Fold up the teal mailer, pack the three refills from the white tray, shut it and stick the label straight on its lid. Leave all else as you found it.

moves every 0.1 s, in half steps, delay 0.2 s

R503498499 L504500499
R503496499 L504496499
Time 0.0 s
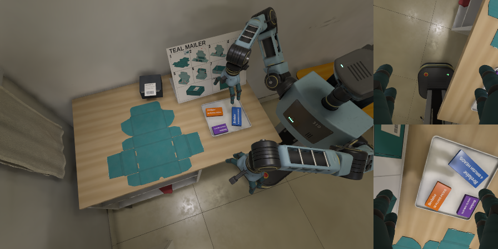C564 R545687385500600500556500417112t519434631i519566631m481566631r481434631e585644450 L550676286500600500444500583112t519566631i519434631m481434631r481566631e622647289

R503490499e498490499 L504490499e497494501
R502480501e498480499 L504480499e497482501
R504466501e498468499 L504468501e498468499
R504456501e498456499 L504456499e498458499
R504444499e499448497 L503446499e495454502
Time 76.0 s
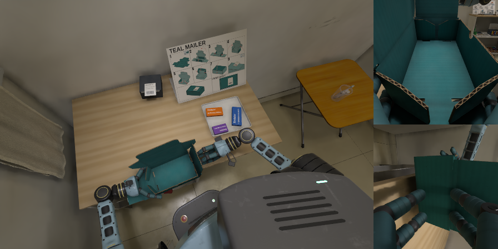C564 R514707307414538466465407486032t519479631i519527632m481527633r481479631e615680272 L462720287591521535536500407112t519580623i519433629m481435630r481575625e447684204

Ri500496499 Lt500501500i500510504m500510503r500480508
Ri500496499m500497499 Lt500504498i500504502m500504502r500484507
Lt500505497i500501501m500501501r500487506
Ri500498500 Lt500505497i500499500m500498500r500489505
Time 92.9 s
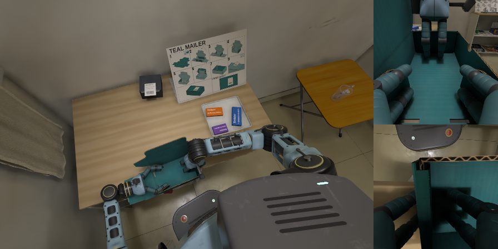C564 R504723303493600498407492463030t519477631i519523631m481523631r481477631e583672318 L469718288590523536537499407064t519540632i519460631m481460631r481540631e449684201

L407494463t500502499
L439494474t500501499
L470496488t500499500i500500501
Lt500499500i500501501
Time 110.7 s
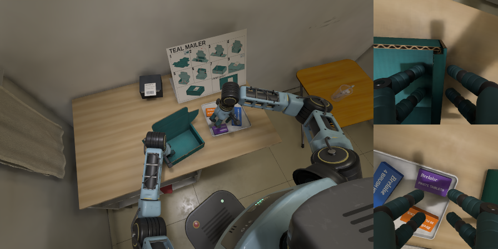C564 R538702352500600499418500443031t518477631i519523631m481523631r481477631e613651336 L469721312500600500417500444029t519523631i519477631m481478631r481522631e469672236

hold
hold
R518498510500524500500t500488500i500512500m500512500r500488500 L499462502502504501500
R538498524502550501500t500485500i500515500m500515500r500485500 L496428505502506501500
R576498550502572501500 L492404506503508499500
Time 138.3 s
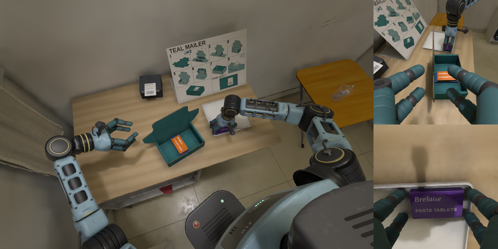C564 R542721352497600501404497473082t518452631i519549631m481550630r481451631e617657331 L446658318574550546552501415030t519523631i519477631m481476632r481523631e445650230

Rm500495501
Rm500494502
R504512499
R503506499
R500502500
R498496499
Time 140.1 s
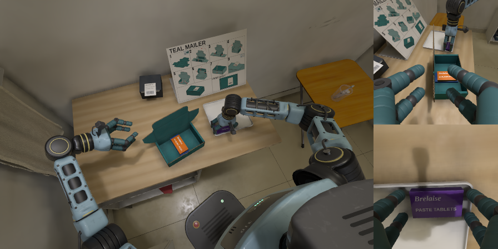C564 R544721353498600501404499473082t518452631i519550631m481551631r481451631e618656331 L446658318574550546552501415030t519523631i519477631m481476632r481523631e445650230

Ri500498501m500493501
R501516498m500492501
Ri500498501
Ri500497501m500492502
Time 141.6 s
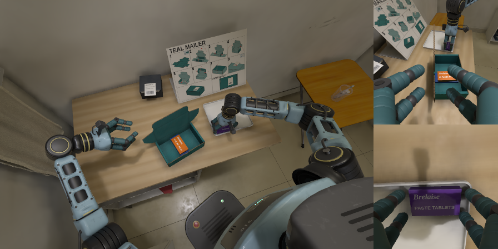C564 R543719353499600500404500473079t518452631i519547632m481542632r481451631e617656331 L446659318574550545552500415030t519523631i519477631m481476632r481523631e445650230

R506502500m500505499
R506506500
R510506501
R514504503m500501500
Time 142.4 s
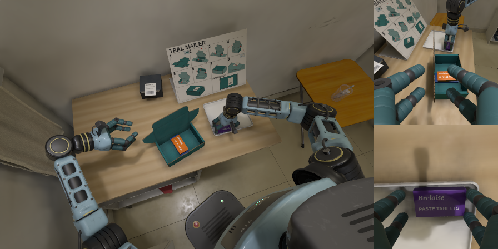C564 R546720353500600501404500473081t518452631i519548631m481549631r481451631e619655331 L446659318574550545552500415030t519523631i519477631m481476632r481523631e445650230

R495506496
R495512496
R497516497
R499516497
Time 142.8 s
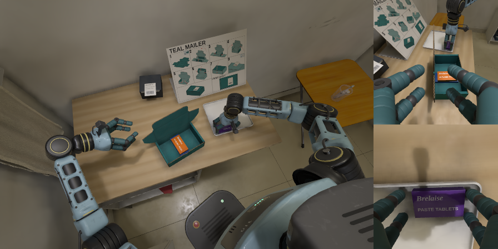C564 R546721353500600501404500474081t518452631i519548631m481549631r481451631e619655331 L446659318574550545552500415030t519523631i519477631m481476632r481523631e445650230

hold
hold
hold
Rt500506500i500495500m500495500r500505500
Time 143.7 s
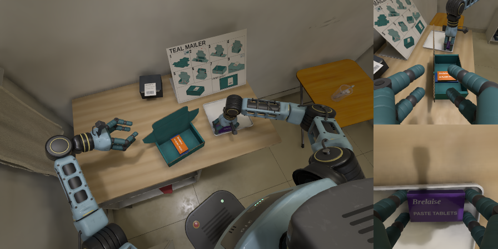C564 R546723353500600501404500474074t518456631i519546631m481545631r481454631e618656330 L446659318574550545552500415030t519523631i519477631m481476632r481523631e445650230

Rt500509500i500488500m500487500r500511500
Rt500511500i500485500m500485500r500514500
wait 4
R503500499
R503490499
R501474498
R493450495500498500500
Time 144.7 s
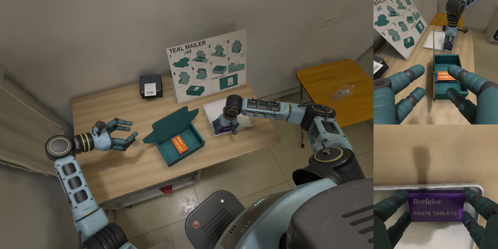C564 R546723353500600501404500474069t518458631i519543631m481543631r481458631e619656330 L446659318574550545552500415030t519523631i519477631m481476632r481523631e445650230

R482430490t500508500i500488500r500510500
R458414475500494500500
R433408462500490500500
R405420445500484500500
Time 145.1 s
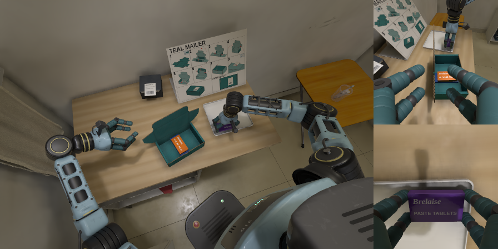C564 R544714352500600501404500472069t518458631i519543631m481543631r481458631e618654332 L446659318574550545552500415030t519523631i519477631m481476632r481523631e445650230

R385440436500482500500
R369466426500480500500
R361482424500478500500e360520502
R356492420500476500500
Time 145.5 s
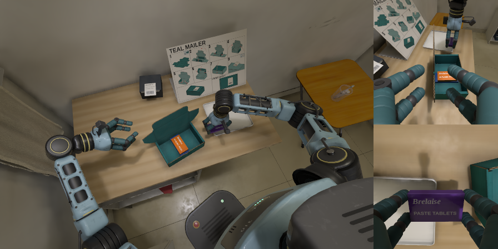C564 R524703342500600501407500463069t519458631i519543631m481543631r481458631e603658335 L446659318574550545552500415030t519523631i519477631m481476632r481523631e445650230

R356496420500476500500
R357500418499476502500
R365500421501478503500
R402500442501484503500
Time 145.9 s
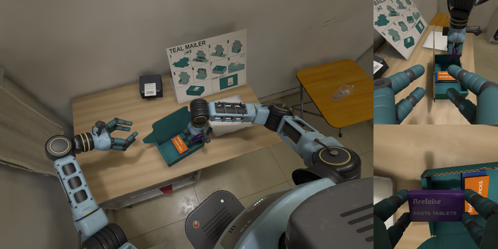C564 R504702331501600500412501452069t519458631i519543631m481543631r481458631e579659332 L446659318574550545552500415030t519523631i519477631m481476632r481523631e444650230

R444500466
hold
hold
hold
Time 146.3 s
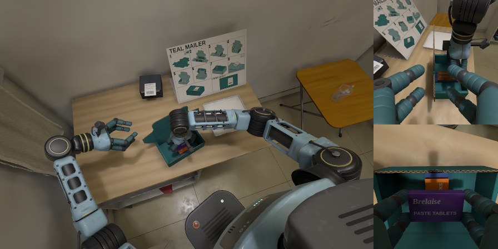C564 R491702324501600501416501446069t519458631i519543631m481543631r481458631e567658328 L446659318574550545552500415030t519523631i519477631m481476632r481523631e444650230

hold
hold
hold
hold
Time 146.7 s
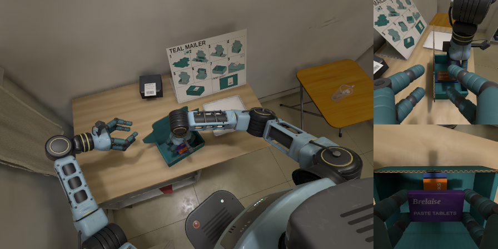C564 R491703324500600501416500446069t519458631i519543631m481543631r481458631e567658328 L446659318574550545552500415030t519523631i519477631m481476632r481523631e444650230

R504498501
hold
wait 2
R495510513
R489522526502498501500
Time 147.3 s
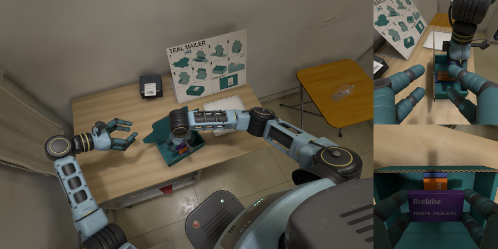C564 R491702324500600501416500446069t519458631i519543631m481543631r481458631e567658328 L446659318574550545552500415030t519523631i519477631m481476632r481523631e444650230

R488536530
R490546524
R495550515
R498550506
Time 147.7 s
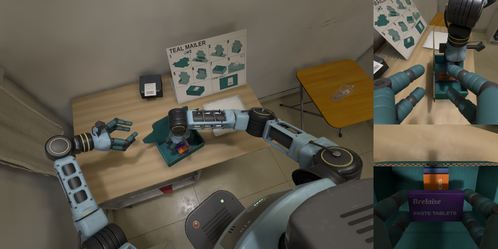C564 R489706328500600501416501446069t519458631i519543631m481543631r481458631e566659328 L446659318574550545552500415030t519523631i519477631m481476632r481523631e444650230

R502544501
R503536499
R503524499
R502512501
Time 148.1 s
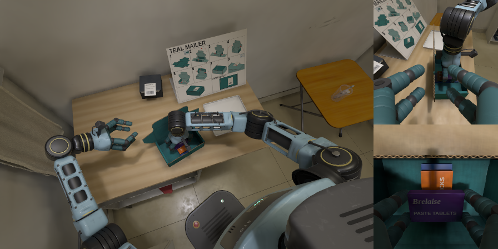C564 R488714329500600501416501446069t519458631i519543631m481543631r481458631e565660326 L446659318574550545552500415030t519523631i519477631m481476632r481523631e444650230

hold
hold
hold
Rt500507500i500491500m500490500r500509500
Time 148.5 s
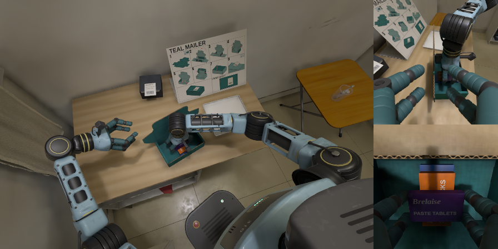C564 R488716329500600501416500446069t519458631i519543631m481543631r481458631e565661326 L446659318574550545552500415030t519523631i519477631m481476632r481523631e444650230

Rt500502500i500497500m500497500r500503500
Rt500499500i500501500m500501500r500499500
Rt500497500i500503500m500503500r500497500
Rt500495500i500505500m500505500r500495500
Rt500493500i500506500m500506500r500493500
Rr500495500
Rt500497500i500502500m500502500
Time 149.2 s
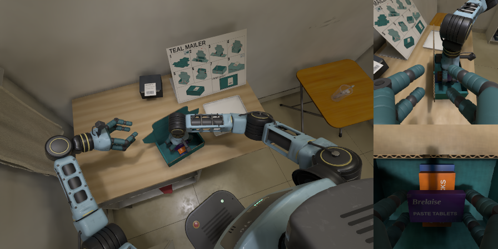C564 R488717329500600501416501446077t519454631i519547631m481547631r481454631e565661326 L446659318574550545552500415030t519523631i519477631m481476632r481523631e445650230

hold
hold
R503494499
R503472497t500501500
R506446494498502499500
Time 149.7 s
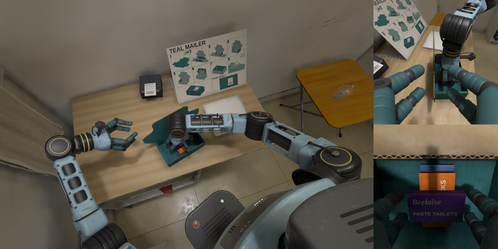C564 R488716329500600501416501446084t519450631i519550631m481550631r481450631e565661326 L446659318574550545552500415030t519523631i519477631m481476632r481523631e444650230

R514422479
R520412467
R519432469
R514460479
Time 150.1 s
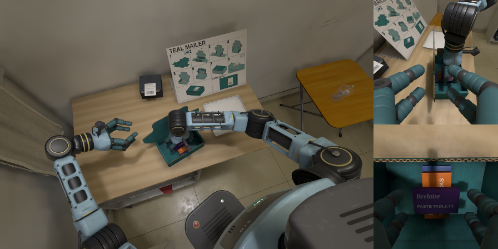C564 R490706327500600501416500446084t519451631i519550631m481550631r481450631e566659328 L446659318574550545552500415030t519523631i519477631m481476632r481523631e444650230

hold
hold
hold
hold
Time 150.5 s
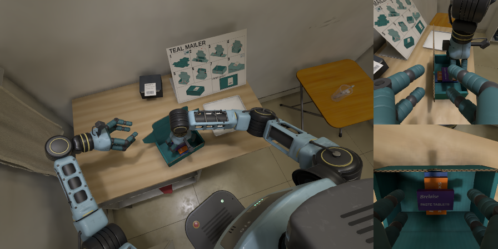C564 R491702324500600501416500446084t519451631i519550631m481550631r481450631e567659328 L446659318574550545552500415030t519523631i519477631m481476632r481523631e445650230

R543480523503472516500t500512500i500488500m500489500r500511500 L516506508500498500500
R583464548505442529500 L528514516
R618448569508418543500t500512500i500488500m500489500r500511500 L539520527498498499500
R630442577509408546500t500512500i500489500m500489500r500511500 L544522530
R622440581511404548500t500512500i500488500m500488500r500511500 L543522530498498499500
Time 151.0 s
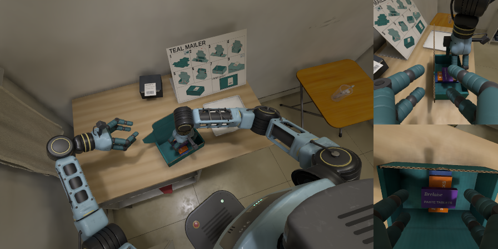C564 R497699329491600501426494433065t519461631i519541631m481542631r481458631e582658334 L448660320574550546553500415030t519523631i519477631m481476632r481523631e446652230

R604438583511404548500t500512500i500488500m500488500r500512500 L539524527
R578434585511404548500t500505500i500488500m500488500r500512500 L538524526
R556432588511404548500t500505500i500494500m500495500r500506500 L538524526500498500500
R529438593513404549500t500503500i500495500m500494500r500506500 L536524523
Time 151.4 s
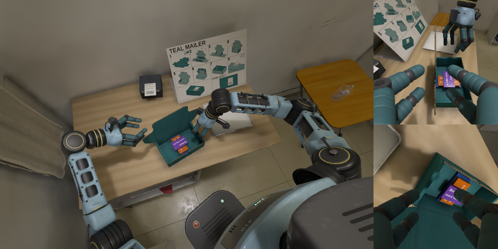C564 R516689341466594494473484405039t519474631i519529631m481530631r481470632e612651336 L455664325574550546553499415030t519523631i519477631m481476632r481523631e448654233

R503448594513406549500t500505499i500494498m500494498r500506498 L534522523
R477470585511416546500t500510497i500484495m500484495r500516495 L533522520
R455492567510428539500t500501500i500499500m500499500r500501500 L531520519
R449516535508450526500t500498501m500502501 L532520518
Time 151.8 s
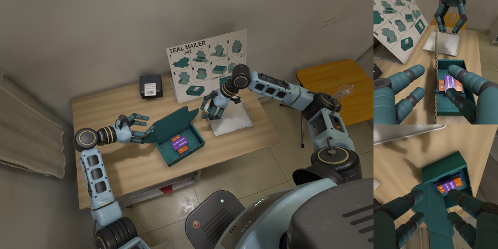C564 R520680356450583476527489404027t519479631i519522631m481522631r481478631e614648337 L460668329573550546554499416030t519523631i519477631m481476632r481523631e450656235

R450536504505472515500 L529518514
R455548482 L523512508
R461550473t500499500e470518496 L514506503
R472538477
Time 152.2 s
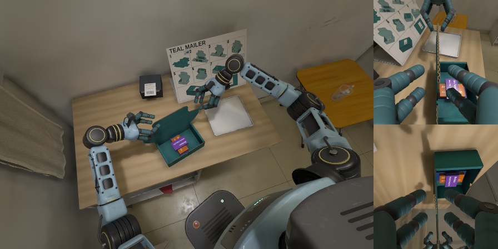C564 R512682362446576464553498415026t519479631i519521631m481521631r481479631e604652338 L465671332573550546554499416030t519523631i519477631m481476632r481523631e452657236

hold
hold
hold
hold
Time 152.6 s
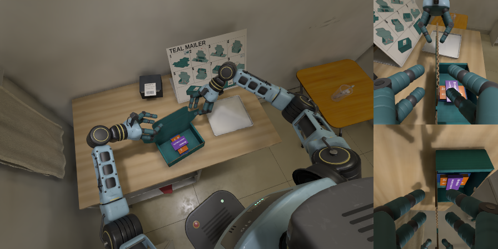C564 R508688359446576465554499416027t519478631i519522631m481522631r481478631e602653337 L466672333573550546554499416030t519523631i519477631m481476632r481523631e453657236

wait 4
R499498497
hold
hold
hold
R501498496t500505500i500495500m500495500r500505500 Lt500495500i500504500m500506499r500496500
hold
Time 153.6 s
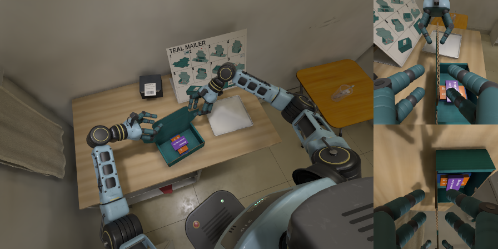C564 R507688359446576465553499415027t519478631i519522631m481522631r481478631e602653337 L466672333573550546554499416030t519523631i519477631m481476632r481523631e453657236

Ri500495500r500505500 Lt500495500i500504500m500506499r500496500
Rt500505500i500495500m500495500r500505500 Lt500495500i500504500m500505500r500496500
Rt500505500i500495500m500495500r500505500 Lt500495500i500504500m500504500r500496500
Rt500505500i500495500r500505500 Lt500495500i500504500m500504500r500496500
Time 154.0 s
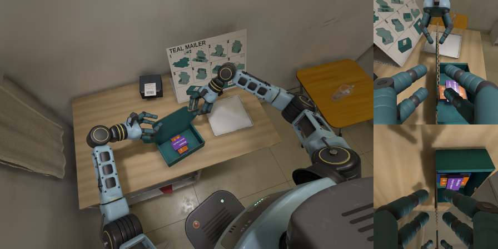C564 R507688359446576465553499415017t519484631i519516631m481517631r481483631e602653337 L466672333573550546554499416020t519518631i519481631m481482631r481519631e453657236

Rt500505500i500495500m500495500r500505500 Lt500495500i500504500m500504500r500496500
Rt500505500i500495500m500495500r500505500 Lt500495500i500504500m500504500r500496500
Rt500505500i500495500m500495500r500505500 Lt500495500i500504500m500504500r500496500
Rt500505500i500495500m500495500r500505500 Lt500495500i500504500m500504500r500496500
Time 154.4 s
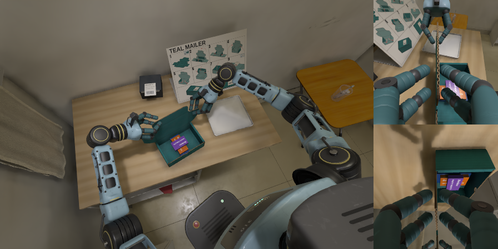C564 R507688359446576465553499415005t519490631i519511631m481511631r481489631e602653337 L466672333573550546554499416009t519511631i519486631m481487631r481514631e453657236

Rt500503500i500495500m500495500r500505500 Lt500495500i500504500m500504500r500496500
Rt500501499i500498499m500499499r500502499 Lt500495500i500504500m500504500r500496500
Rt500513493i500480489m500481490r500520489 Lt500500499i500499500m500504500r500501500
Rt500524485i500465474m500466475r500535474 Lt500494497i500508497m500509496r500492497
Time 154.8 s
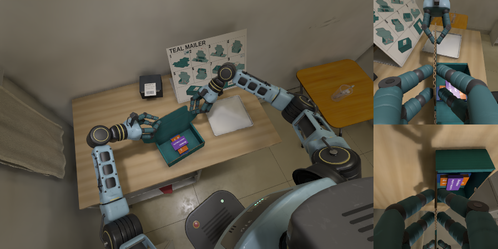C564 R508688359446576465553499415000t519492631i519508632m481508631r481492632e602653337 L466672333573550546554499416000t519506632i519490631m481491631r481510631e453657236

Rt500530478i500457461m500458463r500542461 Lt500482489i500526484m500526484r500475485
Ri500458462r500541462 Lt500471481i500539470m500538469r500462470
Rm500460464r500541463 Lt500470478i500540465m500540464r500461466
Rt500528480 Li500540466r500462468
Lr500463468
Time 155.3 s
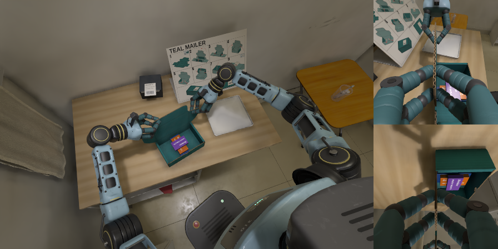C564 R507688359446576465553499415000t519495630i519506631m481506630r481494630e602653337 L466672333573550546554499416000t519504630i519492630m481494630r481506629e453657236

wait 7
L500498494504500501500
L505500487523500514500
L509502480545500529500
L516506472567500545500
L518510468581500554500e509566395
L518516466590500559500e521568391
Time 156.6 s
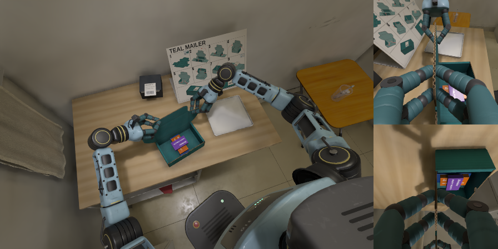C564 R507688359446576465553499416000t519495630i519506631m481506630r481494630e602653337 L467672332569549553554515417000t519504629i519492630m481494630r481506629e453663229

L517522470593500560500t500473480i500540465e535566394
L516528472595500561500e550566405
L513532475595500563500e566564421
L512534479593500562500
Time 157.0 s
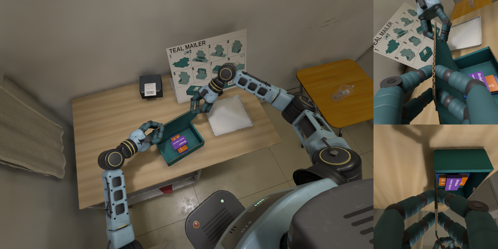C564 R507688358446576465554499416000t519495630i519506631m481506630r481494630e602653337 L470674328555537575541566437000t519504629i519492630m481494630r481506629e457674212

L508536484593500562500
L504538489593498562500
L502540494593498560500
L499536497583498554500
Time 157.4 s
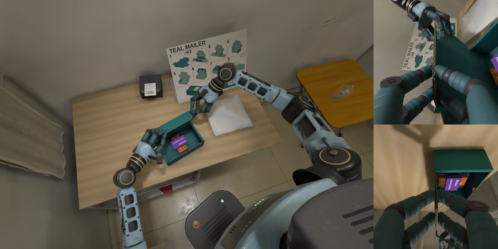C564 R507688359446576465554499416000t518495630i519506631m481507630r481495630e602653337 L471679325548512587513597480000t519504629i519492630m481494630r481506629e470683205

Rt500528481m500459463r500540464 L498528499566496542500
L499506497513498511500
L499482496460498475500
L499464496418500450500
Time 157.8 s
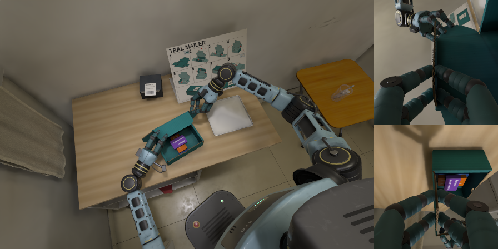C564 R507688359446576465553499416000t518495630i519506631m481506630r481495630e602653337 L471683325547486587487597522000t519504629i519492630m481494630r481506629e481687210

L499456497400500435500
L494454504393498431500
L492458510396498434500
L491470507422496451500
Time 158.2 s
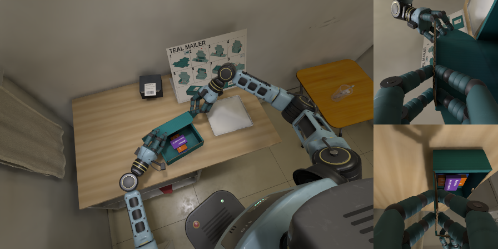C564 R507688358446576465553499415000t518495630i519506631m481506630r481494630e602653337 L471679325548510587512598482000t519504629i519492630m481494630r481506629e466681205

hold
L497492497481498489500
hold
hold
